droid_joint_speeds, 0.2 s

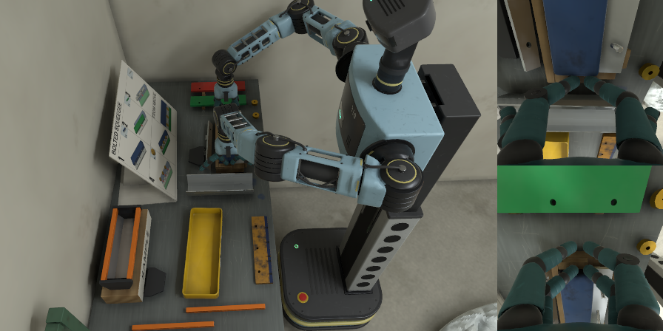R joints 64 71 -85 97 -102 71 26, 442 -382 52, 0 0 -100, -100 -2 0, 7, tips 19 -11 131, 19 12 131, -19 12 131, -19 -10 131. L joints 85 -18 -118 55 -80 71 -106, 437 -113 54, 0 9 -100, -100 -2 0, 4, tips 19 12 131, 19 -8 131, -19 -92 115, -19 92 115. Torso joints 787. Base. Camera 412 704 1125, -3 -61 -80, -100 4 1

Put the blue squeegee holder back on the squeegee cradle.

[0.01, -0.03, 0.00, -0.04, 0.00, 0.01, -0.01, 0.94, 0.000, 0.000, 0.000, 0.000, 0.000, 0.000, 0.000, 0.000, 0.000, 0.000, -0.006, 0.001, 0.00, 0.00, 0.00, -0.03, 0.00, 0.01, -0.02, 0.99, -0.005, -0.012, 0.005, 0.000, 0.000, 0.000, 0.000, 0.000, 0.000, 0.000, 0.000, 0.000, 0.000, 0.000, 0.000, 0.00]
